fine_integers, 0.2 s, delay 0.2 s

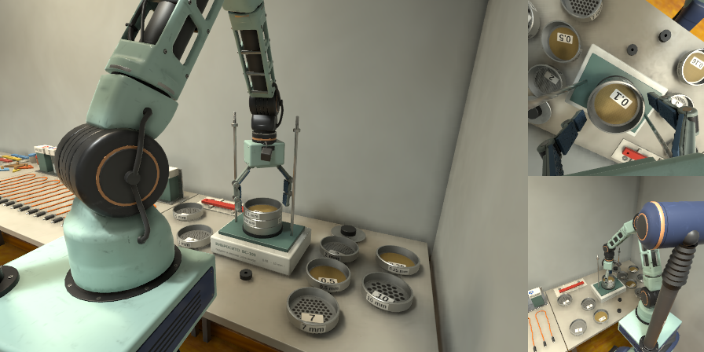R 458 -55 140, 0 0 -100, -62 78 0, 126. Base. Camera -240 -299 465, 90 31 -31, 33 -94 2
45766,-5459,14026,10397,-29627,-62,12586,0,0,0

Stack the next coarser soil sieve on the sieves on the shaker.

43817,-4041,16763,10396,-29643,-61,12586,-2,3,0
